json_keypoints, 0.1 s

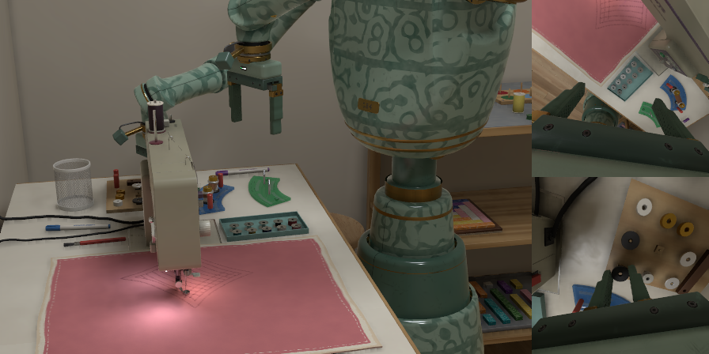R 443 -350 42, 0 0 -100, 2 -100 0, 27. L 410 -43 252, 0 0 -100, 0 -100 0, 110. Base. Camera 1397 1222 696, -59 -74 -33, -78 63 -2
{"right": {"points": [443.8, -349.2, 162.0, 442.8, -326.2, 41.9, 443.7, -372.9, 42.0]}, "left": {"points": [410.0, -43.2, 371.7, 409.6, -108.1, 251.6, 409.7, 21.9, 251.8]}, "base": [0.0, 0.0, 0.000]}

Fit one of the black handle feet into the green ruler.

{"right": {"points": [426.6, -345.3, 192.4, 425.7, -323.7, 72.4, 426.5, -367.6, 72.5]}, "left": {"points": [409.8, -43.4, 371.8, 409.4, -108.2, 251.7, 409.4, 21.8, 251.9]}, "base": [0.0, -0.1, 0.000]}
